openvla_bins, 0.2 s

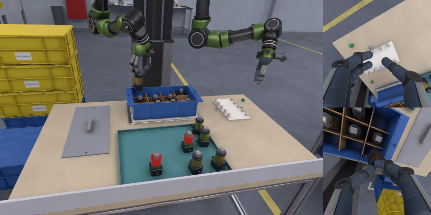R -104 -168 976, -20 88 44, -79 12 -60, 3, tips 0 -11 144, 12 3 145, -12 16 147. L 474 -137 990, -5 85 52, -35 47 -81, 17, tips 0 18 146, 12 -17 147, -12 -16 146. Base. Camera 561, 5 -85 -52

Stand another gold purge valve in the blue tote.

128 128 128 128 128 128 0 128 128 128 128 128 128 128 128 128 128 128 128 128 128 128 34 128 128 128 128 128 128 128 128 128 128 128 128
